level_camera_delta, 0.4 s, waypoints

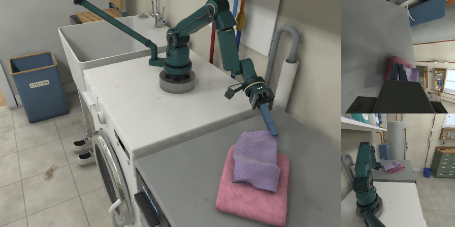R 293 524 631, 24 47 -85, -11 -85 -51, 3. Camera 595, 0 59 81, 100 0 0

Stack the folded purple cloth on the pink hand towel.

R498496525507498497497
